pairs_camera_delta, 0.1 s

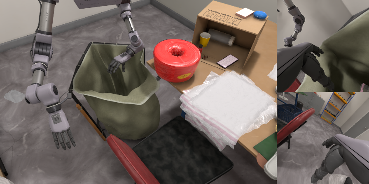R -321 202 1111, 7 73 68, 42 60 -68, 96, tips 15 -12 123, 26 105 124, 5 106 125, -16 106 122, -40 102 103. L -148 -145 1622, -26 87 42, 80 -5 59, 96, tips 15 11 123, 26 -104 125, 5 -104 125, -16 -104 122, -39 -99 105. Base. Camera 1746, 2 -70 -72

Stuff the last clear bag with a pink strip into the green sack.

R: position x=+0 y=+0 z=+0 rotation rx=+0.0 ry=+0.0 rz=+0.0 | L: position x=+7 y=-23 z=-46 rotation rx=-1.1 ry=-1.6 rz=+0.9 thumb thumb_x=+0 thumb_y=+1 thumb_z=+0 index index_x=+0 index_y=-2 index_z=+0 middle middle_x=+0 middle_y=-2 middle_z=+0 ring ring_x=+0 ring_y=-2 ring_z=-1 little little_x=+0 little_y=-4 little_z=-2 | base forward=+0 left=+0 turn_left=+0.0
